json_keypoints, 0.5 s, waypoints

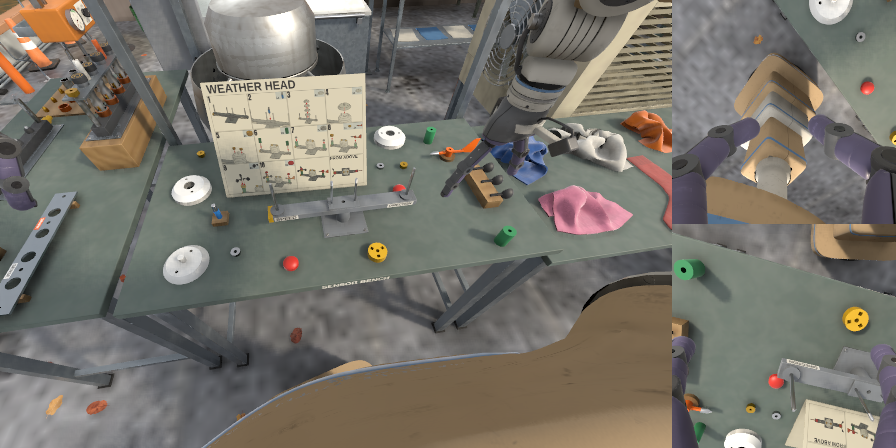R 313 -403 255, 0 0 -100, 0 100 0, 126, tips 0 -74 146, 0 74 147. L 335 211 410, 0 0 -100, 64 -77 0, 35, tips 0 26 146, 0 -26 147. Base. Camera 80 -27 601, 55 -22 -81, -37 -93 0
{"right": {"points": [312.9, -403.4, 375.1, 312.6, -476.3, 255.0, 312.5, -330.2, 255.1], "thumb": [0.0, -74.4, 146.1], "index": [0.0, 73.7, 146.7]}, "left": {"points": [334.5, 211.2, 529.7, 352.7, 189.9, 409.8, 317.0, 232.3, 409.7], "thumb": [0.0, 26.2, 146.1], "index": [0.0, -25.8, 146.6]}, "base": [0.0, 0.0, 0.000]}

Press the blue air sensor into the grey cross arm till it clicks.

{"right": {"points": [316.7, -404.8, 373.6, 316.0, -477.6, 253.4, 315.9, -331.5, 253.7], "index": [0.0, 73.6, 146.8]}, "left": {"points": [338.9, 210.0, 528.6, 356.8, 188.6, 408.6, 320.8, 231.5, 408.7], "thumb": [0.0, 26.5, 146.2], "index": [0.0, -26.1, 146.6]}, "base": [64.7, -42.8, -0.144]}
